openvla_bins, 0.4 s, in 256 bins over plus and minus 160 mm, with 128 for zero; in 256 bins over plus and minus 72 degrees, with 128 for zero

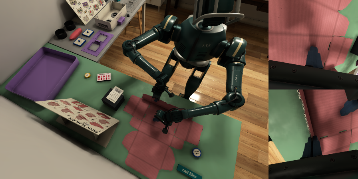R 155 71 954, -5 61 79, -45 69 -57, 3. L 143 206 928, -44 29 85, -76 -62 -19, 0. Base. Camera 1720, -4 -47 -88

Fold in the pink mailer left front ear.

125 134 124 145 136 123 0 171 110 80 115 134 122 1 128 128 128
